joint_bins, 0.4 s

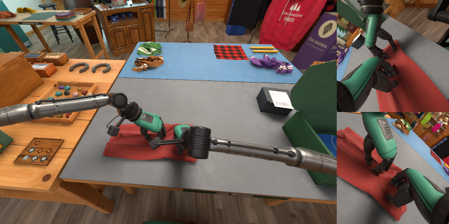R joints 64 35 -87 121 24 -78 79, 410 2 24, -1 5 -100, 98 18 0, 30, tips 15 24 124, 21 69 126, 4 70 125, -13 70 122, -28 71 110. L joints 79 53 -95 102 106 -47 -54, 435 102 16, 0 0 -100, 0 100 0, 14, tips 15 -32 124, 21 -61 125, 4 -61 125, -12 -62 122, -28 -64 109. Torso joints 253. Base. Head 6 40. Camera 133 8 506, 68 7 -73, 10 -100 -1

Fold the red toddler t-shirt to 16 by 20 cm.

129 128 130 128 130 127 127 84 128 127 128 128 129 128 128 129 128 128 129 128 128 129 128 129 128 128 129 128 127 129 48 127 130 128 128 124 129 128 125 129 128 126 128 127 125 128 128 128 128 128 128 128
